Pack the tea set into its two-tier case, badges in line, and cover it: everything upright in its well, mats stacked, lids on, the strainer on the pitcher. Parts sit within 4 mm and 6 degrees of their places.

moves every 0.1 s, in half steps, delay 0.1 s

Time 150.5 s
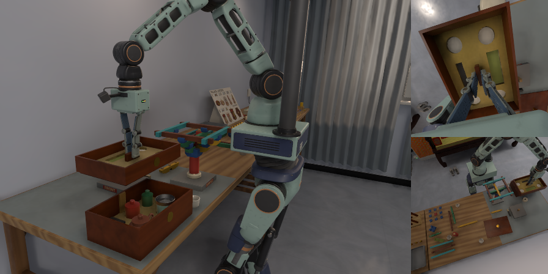C514 R450568455500600501410499545011e505447501

R501560503500500500500
R500540504
R499518502
hold
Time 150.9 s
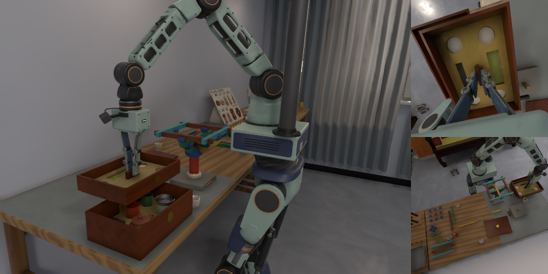C514 R450578455500600501410499545011e500451499

hold
hold
R512498484
R524498465
R533500451
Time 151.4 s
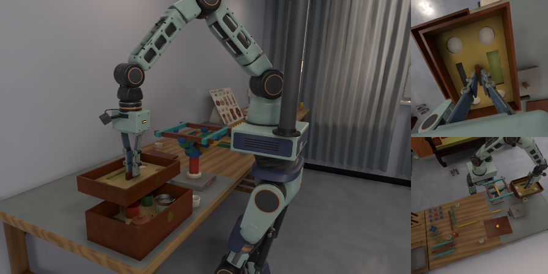C514 R452578452500600501411499545011e501451497

R534500450498498499500
R535502451
R534504452
R526508466
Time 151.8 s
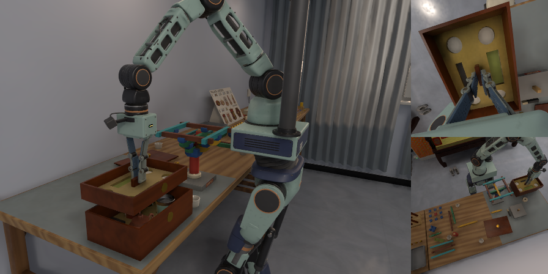C514 R459579442500600500410500544011e503451491

R515510478
R504510491498500499500
R501510498
R500512500
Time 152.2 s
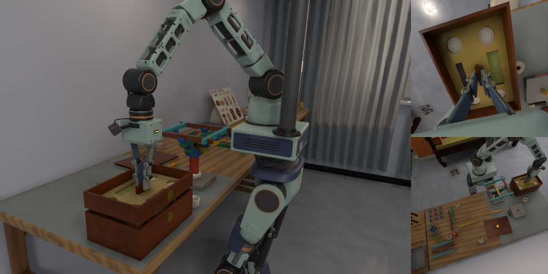C514 R461582438500600500410500544011e502453489

R500512500
hold
hold
R502500501500500500518
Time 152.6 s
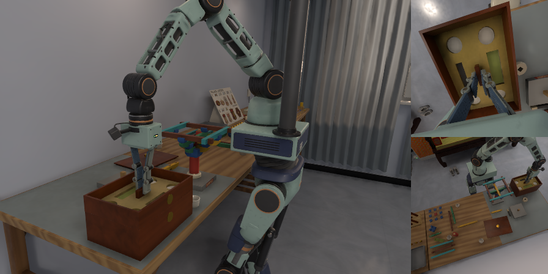C514 R461584438500600500410500544011e501454489

hold
hold
R500500500
hold
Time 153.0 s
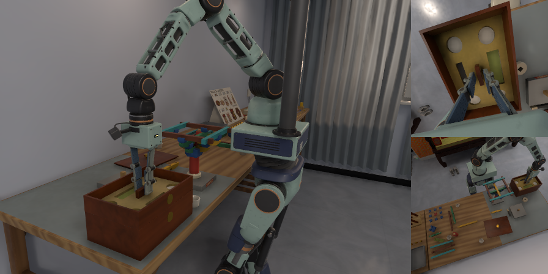C514 R462584438500600500410500544029e501454489

hold
R500496500
R500478500
R499456502
R498436508500502500500
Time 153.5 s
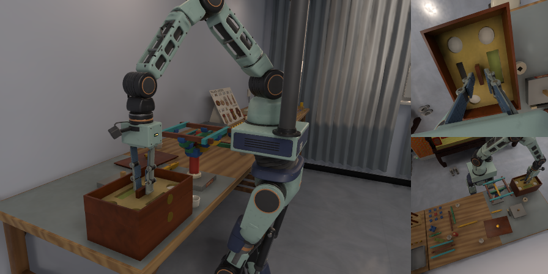C514 R461579438500600500410500544029e503451490

R498426521500506500500
R499428548500512500500
R497438574500518500500
R495448591501524498500
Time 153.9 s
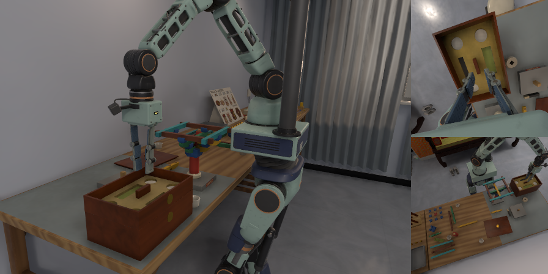C514 R461566446500600499413500550029e511442499

R496458598501526498503
R498466604501526498500
R499472606503526499506
R500474609502528501500
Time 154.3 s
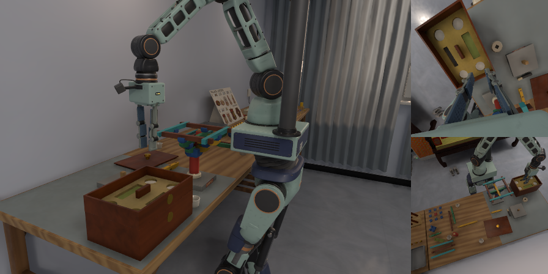C514 R460556470500600499426500567036e521435509

R501478607500528500503
R504482606501528498500
R505484607503528499504
R510486607503530499500
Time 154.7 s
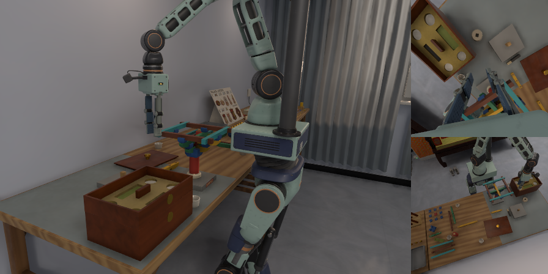C514 R461553491500600499440501580041e530431516

R515488610501530498503
R516492608500530500500
R521494606502530501504
R526494606503530499500
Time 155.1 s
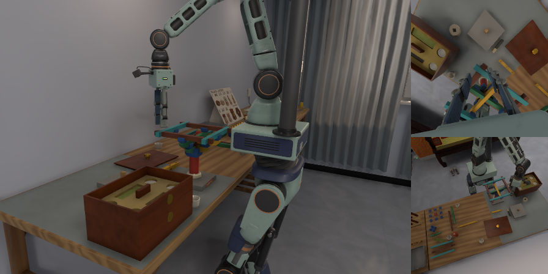C514 R465550517499600499462501592050e537429520

R529496604503530499503
R537500603501532498500
R542500601501532498504
R546502598503532499500
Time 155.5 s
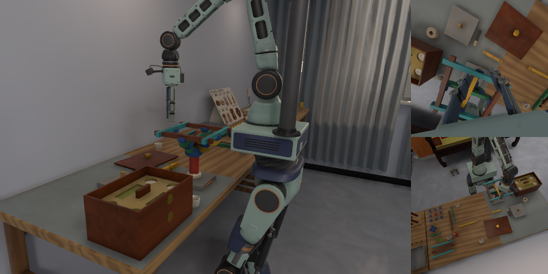C514 R472550540500600499485501599058e541428523

R549504595502532501504
R555506592502530501500
R562510588503530499503
R565512585501532498500
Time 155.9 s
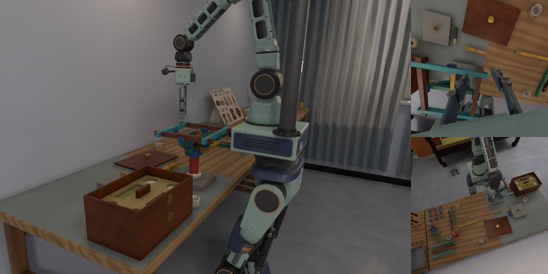C514 R483551558499600500505501600063e545427526

R569512583501532498503
R572514580503530499500
R576518577503530499500
R579520574501530498500
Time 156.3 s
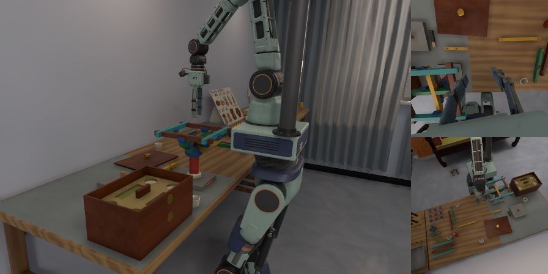C514 R500554578499600500531500595068e547427529

R579522570501528498500
R581526566501528498500
R580528564503528499500
R583532563503526499500
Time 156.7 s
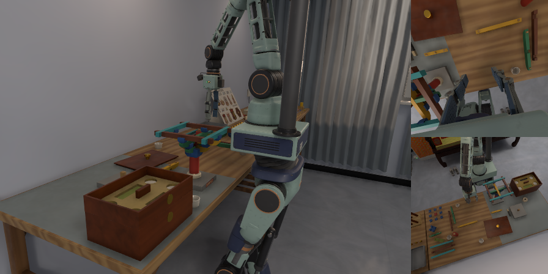C514 R516559591500600499549501587068e545429536

R585536559501526498500
R583540558501526498500
R580546555503526499500
R577552551503524499500
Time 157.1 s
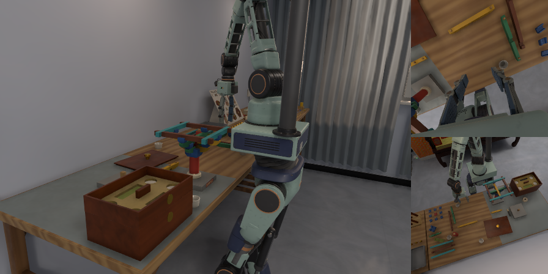C514 R534567604500600500565500576068e543432548

R576560549501522498500
R570570543501520498500
R561578539503518499500
R544578528503514499500
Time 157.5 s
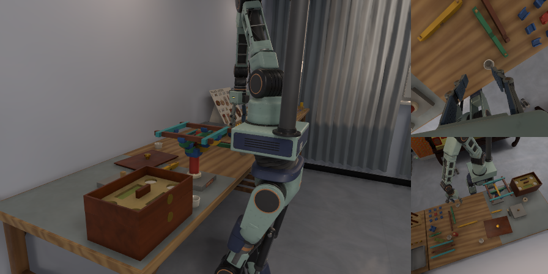C514 R550581614500600500576500565068e544441566

R527572518500508500500
R512556508500504500500
R505540503
R502520501503500499500
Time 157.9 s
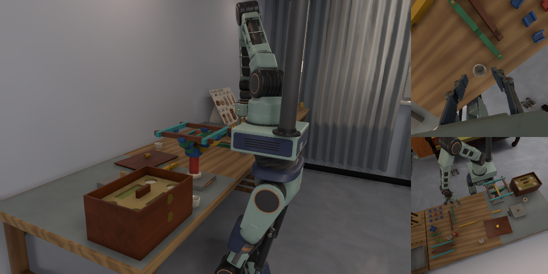C514 R555596618500600499580500560068e546449577

hold
hold
hold
R501520494
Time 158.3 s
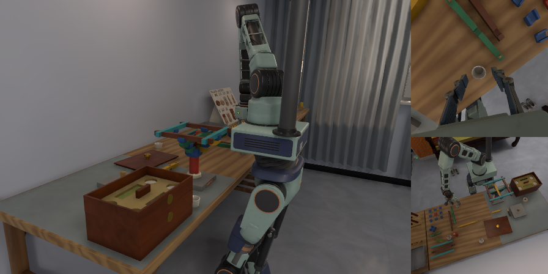C514 R555597618501600500580499560068e546450577

R500540491499500502500
R501544494
R501534498
R499520497
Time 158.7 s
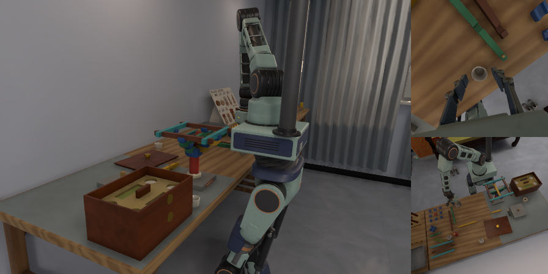C514 R555605616500600500580500560068e548455583

hold
hold
R500500500500500500460
R500500500500500500460
